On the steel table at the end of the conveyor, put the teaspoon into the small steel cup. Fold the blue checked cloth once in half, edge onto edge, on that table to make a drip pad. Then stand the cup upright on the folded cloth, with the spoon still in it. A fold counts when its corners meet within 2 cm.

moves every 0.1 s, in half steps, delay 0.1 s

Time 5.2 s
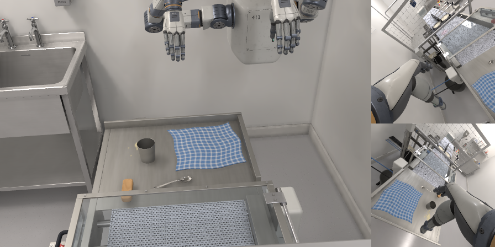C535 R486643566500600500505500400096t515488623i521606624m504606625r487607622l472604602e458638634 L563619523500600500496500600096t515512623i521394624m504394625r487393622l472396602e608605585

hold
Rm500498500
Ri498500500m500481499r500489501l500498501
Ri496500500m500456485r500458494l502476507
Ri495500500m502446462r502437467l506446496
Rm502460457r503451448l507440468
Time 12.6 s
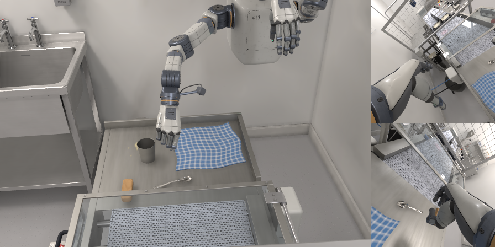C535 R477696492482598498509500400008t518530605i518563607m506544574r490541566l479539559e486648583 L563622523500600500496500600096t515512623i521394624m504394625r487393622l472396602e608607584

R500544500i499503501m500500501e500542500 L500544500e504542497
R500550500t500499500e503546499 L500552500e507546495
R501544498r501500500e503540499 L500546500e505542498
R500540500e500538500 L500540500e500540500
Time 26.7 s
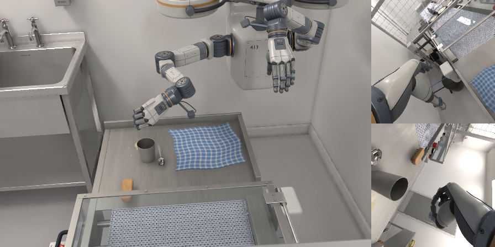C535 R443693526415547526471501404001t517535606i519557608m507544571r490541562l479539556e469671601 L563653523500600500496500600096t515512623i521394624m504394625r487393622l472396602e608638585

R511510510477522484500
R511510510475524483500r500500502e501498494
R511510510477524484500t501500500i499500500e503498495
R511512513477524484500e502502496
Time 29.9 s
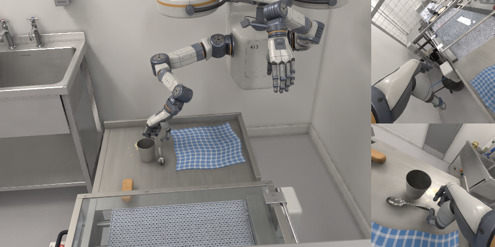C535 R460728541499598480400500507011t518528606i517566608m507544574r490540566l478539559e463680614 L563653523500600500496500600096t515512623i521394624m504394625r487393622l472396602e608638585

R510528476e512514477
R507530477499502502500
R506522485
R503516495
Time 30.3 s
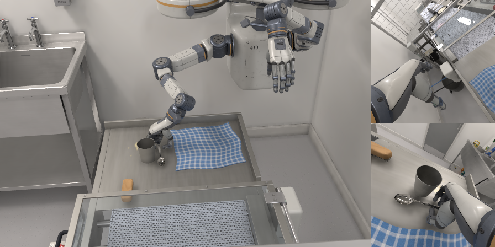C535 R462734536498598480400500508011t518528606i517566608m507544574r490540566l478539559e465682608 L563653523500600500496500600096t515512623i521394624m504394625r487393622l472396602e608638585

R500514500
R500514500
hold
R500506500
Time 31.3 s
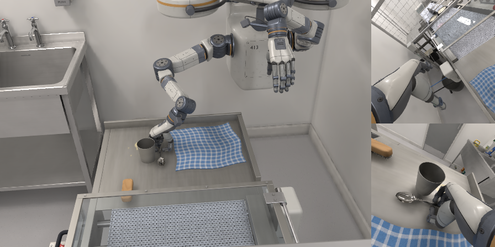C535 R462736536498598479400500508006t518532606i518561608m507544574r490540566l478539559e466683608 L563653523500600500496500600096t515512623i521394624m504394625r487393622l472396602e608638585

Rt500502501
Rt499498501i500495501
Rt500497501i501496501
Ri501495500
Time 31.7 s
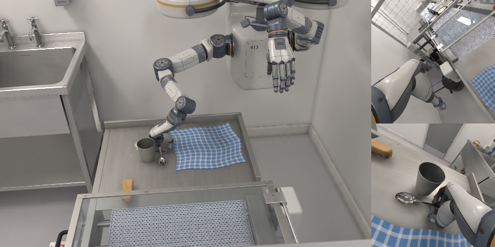C535 R461736536498598479400499508002t518532606i519555608m507544574r490540566l478539559e466683608 L563652523500600500496500600096t515512623i521394624m504394625r487393622l472396602e608638585

Rt500500501i500499500
Rt500504499i500498498m500500499r500500499
Rt500507498i500496497m500500497r500500497l501501498
Rt500507497i501494496
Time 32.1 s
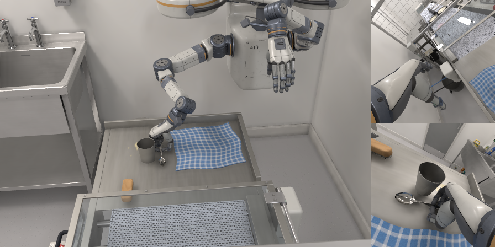C535 R462737535498598479400500507000t518535605i519553607m507544573r490540565l479539559e466683608 L563653523500600500496500600096t515512623i521394624m504394625r487393622l472396602e608638585

R500500500i501494497m500500497r500500497l501501497
R500494500t500506498i501493497m500500497r500500497
R500488500t501505498m500500497r500500497l500500498
R500484500t501503499i501497499m500500497r500500497l500500498
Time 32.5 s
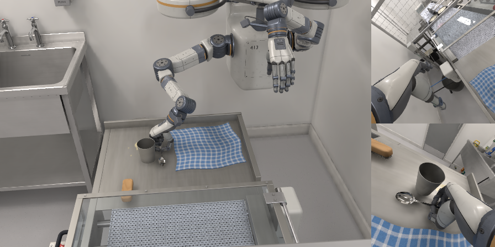C535 R462735536498598480400500507000t517535606i519551606m507544569r490540561l479540555e466683608 L563653523500600500496500600096t515512623i521394624m504394625r487393622l472396602e608638585

R502480501t501502499i500499500m500500497l500500498
R503476504m500500497r500501498l500501498
R504472505
R504470505
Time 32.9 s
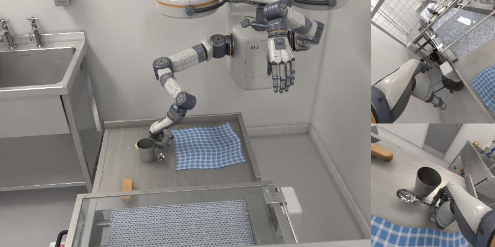C535 R462730536498598480400500507000t517535606i519551607m507544566r490541559l479541553e465681608 L563653523500600500496500600096t515512623i521394624m504394625r487393622l472396602e608638585

R503476504r499501499
R501488503
hold
hold
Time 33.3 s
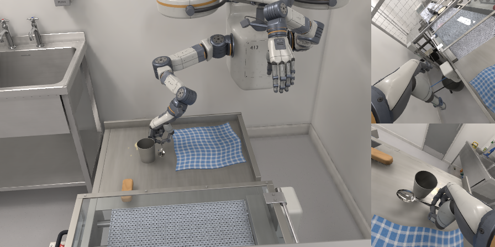C535 R463727537498598480400499508000t517535606i519551607m507544566r490542558l478541553e465680609 L563653523500600500496500600096t515512623i521394624m504394625r487393622l472396602e608638585

hold
R504480502
R505458503
R500450504508496502500
R493454505515492506500
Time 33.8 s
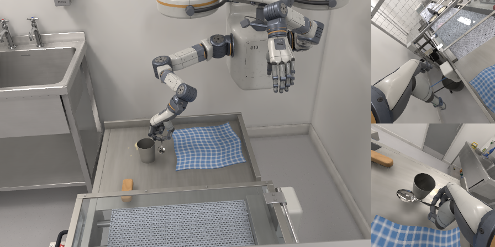C535 R463722537498598479400499508000t517535606i519551607m507544566r490542558l478541553e465679608 L563653523500600500496500600096t515512623i521394624m504394625r487393622l472396602e608638585

R487462504522488509500
R485470503526488511500
R483474502526486511500
R481474502525486513500
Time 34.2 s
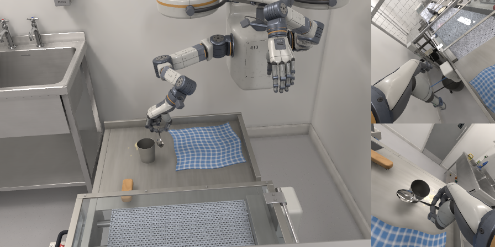C535 R460713539492600497400492498000t517535606i519551607m507544566r490542558l478541553e467677604 L563653523500600500496500600096t515512623i521394624m504394625r487393622l472396602e608638585

R482472500525486513500
R483472498526486511500e510480480
R483474498528486512500e510474480
R483474498525488513500e511478483
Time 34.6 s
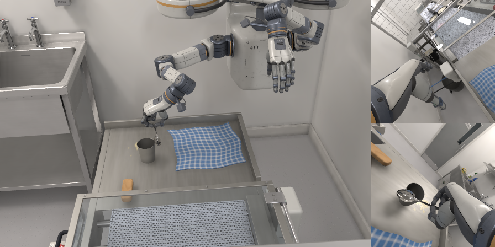C535 R455707539482597515402485484000t517535606i519551607m507544566r490542558l478541553e469673600 L563653523500600500496500600096t515512623i521394624m504394625r487393622l472396602e608638585

R484474496525488513500e511482483
R485474494525486513500e513482484 Le503498499
R486476493525486513500
R486476493525486513500
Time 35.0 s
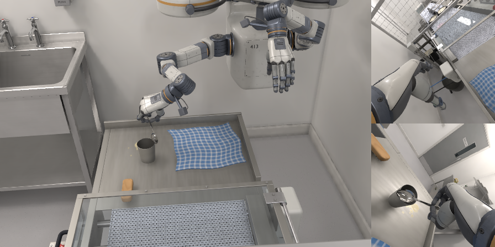C535 R451701539470590531406479471000t517535606i519551607m507544566r490542558l478541553e472669596 L563653523500600500496500600096t515512623i521394624m504394625r487393622l472396602e608638585

R487478491526486511500
R487480491526486511500
R488482489525486513500
R491484486525486513500t501502498i500500501
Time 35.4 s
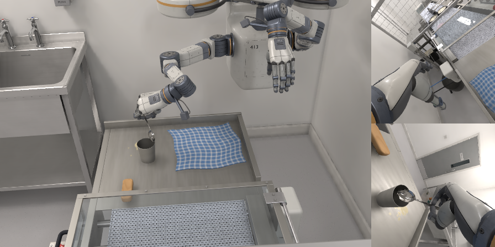C535 R448696537459579545412478457000t518535606i519551607m507544566r490542558l478541553e475667592 L563653523500600500496500600096t515512623i521394624m504394625r487393622l472396602e608638585

R491484486525488513500
R492486485525486513500
R495488484526486511500
R497490485526486511500
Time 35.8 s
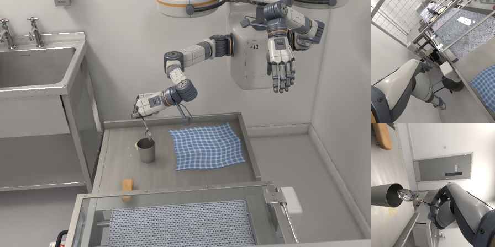C535 R446692535447565554419480445000t518536606i519552608m507544566r490542558l478541553e479666588 L563653523500600500496500600096t515512623i521394624m504394625r487393622l472396602e608638585

R498492483525486513500
R498494481523488512500
R501496485520490510500
R501498489512492506500
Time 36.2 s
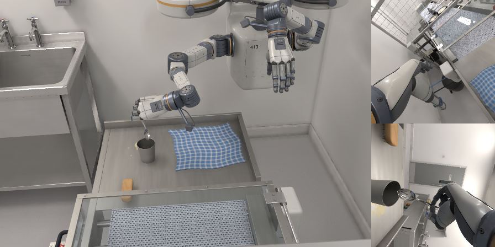C535 R445689531436549559427484434000t518536606i519552608m507544566r490542558l478541553e483666585 L563653523500600500496500600096t515512623i521394624m504394625r487393622l472396602e608638585

R498500495507496504500
hold
hold
hold
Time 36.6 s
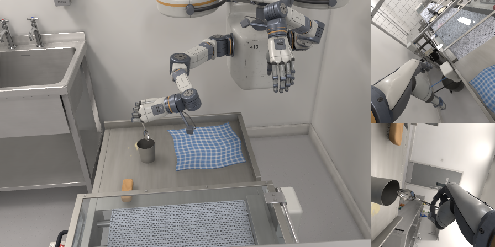C535 R445689530433544560429486431000t518536606i519552608m507544565r490542558l478541553e484666585 L563653523500600500496500600096t515512623i521394624m504394625r487393622l472396602e608638585

R495518504499500497500i500499499
R491536509
R494548508501498498500
R496550503e498512504
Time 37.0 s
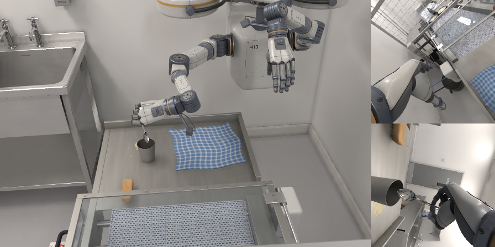C535 R443694531434545560429487431000t518536605i519552607m507544565r490542558l478541553e482669586 L563653523500600500496500600096t515512623i521394624m504394625r487393622l472396602e608638585

R500552500
R500550500
R500544500
R500536500
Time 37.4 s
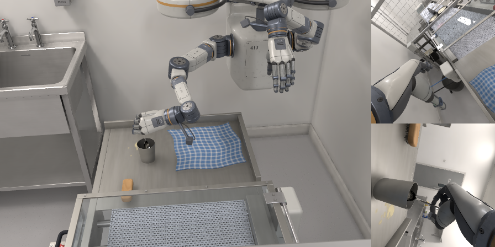C535 R443706531434545559429487431000t518536605i519552607m507544565r490542558l478541553e483673585 L563652523500600500496500600096t515512623i521394624m504394625r487393622l472396602e608638585

R500528500
R500520500
R501510498
R501504498
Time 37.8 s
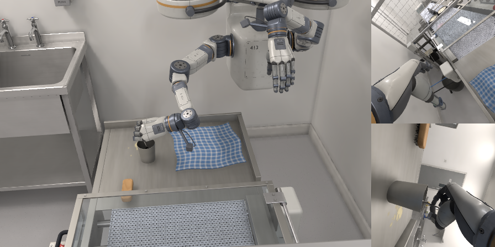C535 R443711531434545560429487431000t518536605i519552607m507544565r490542558l478541553e483675585 L563653523500600500496500600096t515512623i521394624m504394625r487393622l472396602e608638585

hold
hold
Rt500501499
Rt500501500
Rt500499500i500501500
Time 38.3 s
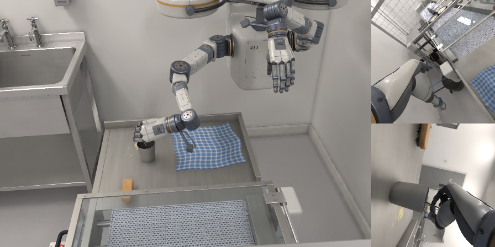C535 R443711531434546559429487431000t518535606i519552607m507544565r490542558l478541553e483675585 L563653523500600500496500600096t515512623i521394624m504394625r487393622l472396602e608638585

Rt500497500i499503500
Rt500495500i499506500
Rt499489500i498514500m500500502r500500502l500499502
Rt500494501m500501504l500499504
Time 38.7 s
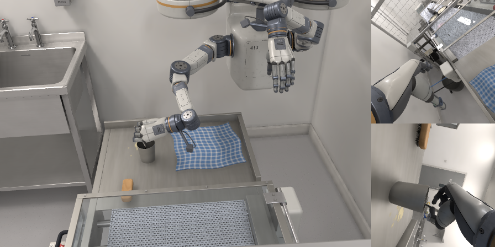C535 R443711531434546559429487431008t518529606i518559607m507544566r490541558l478541553e483675585 L563653523500600500496500600096t515512623i521394624m504394625r487393622l472396602e608638585

Rm499500506r500499506
R501498498t500501500m499500506l500500503
R509490491m500499504r500499505
R520480483m500500502r500500502l501500502
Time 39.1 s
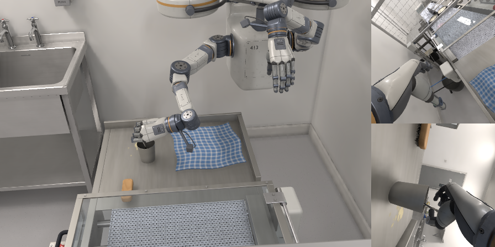C535 R444711530434546559429487431014t518527606i517567607m506544573r490540564l478540557e484675584 L563653523500600500496500600096t515512623i521394624m504394625r487393622l472396602e608638585

R526468480m500500501r500500502
R525458477m500500501
R518448482l500499501
R515442488
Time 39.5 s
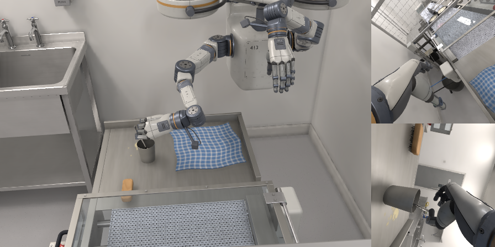C535 R449702526434546559429487431014t517527606i517567607m506544574r490540566l479540559e489672581 L563653523500600500496500600096t515512623i521394624m504394625r487393622l472396602e608638585

R511452492
R505468494
R502484496
hold
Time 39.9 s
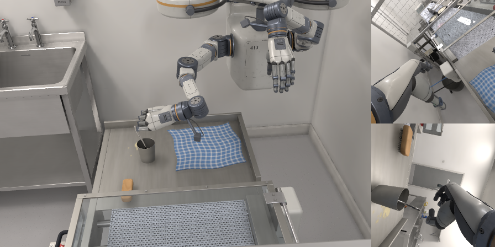C535 R451694525434546559429487431014t517527606i517567607m506544574r490540566l478539560e491669580 L563653523500600500496500600096t515512623i521394624m504394625r487393622l472396602e608638585

R500500500
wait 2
Li499500500m500507500r500502500
Li497500500m500533494r500520501l501508504
Li495500500m501555473r501551487l503537506
Lm502549457r502561457l507561486
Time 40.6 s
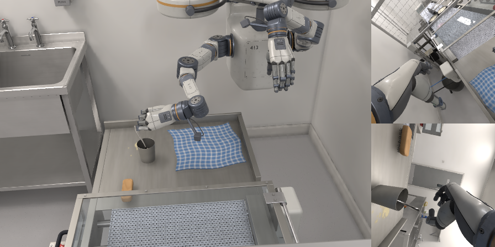C535 R451694524434545559429487431014t517527606i517567607m506544574r490540566l478539560e491669580 L563653523500600500496500600084t515512623i518395624m504430617r488420621l473410608e608638585

Li497500500m502526462r502540448l506552460
Lm501508479r502514464l504525456
Lm500503492r501501488l500503472
Lm500500495r500500498l500500492
